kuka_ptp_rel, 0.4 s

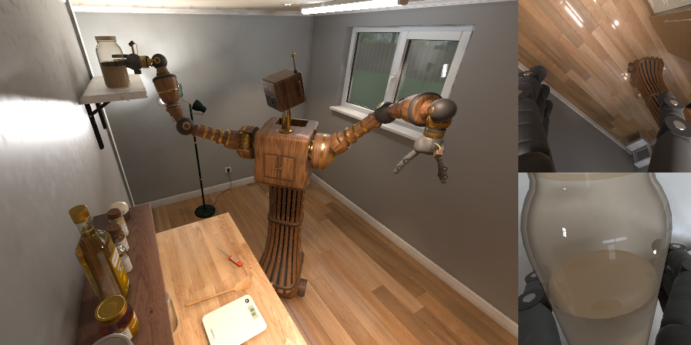R joints 116 49 67 -18 -78 73, 329 -841 897, 42 -91 0, -91 -42 0, 121, tips 0 -77 145, 23 62 147, 0 62 147, -23 62 147. L joints -4 137 65 -45 104 -107, 425 602 572, 0 0 -100, 0 -100 0, 126, tips 0 76 145, 23 -74 147, 0 -74 147, -23 -74 147. Torso joints 843. Camera 1375 310 1034, -82 -29 -50, -33 94 -1

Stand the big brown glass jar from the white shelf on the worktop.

R: GRIP(100.0)
R: SET_thumb({thumb_x 0.0, thumb_y 30.9, thumb_z 6.9})
R: SET_index({index_x 0.0, index_y -12.8, index_z 1.9})
R: SET_middle({middle_x 0.0, middle_y -12.7, middle_z 1.9})
R: SET_ring({ring_x 0.0, ring_y -12.7, ring_z 1.9})
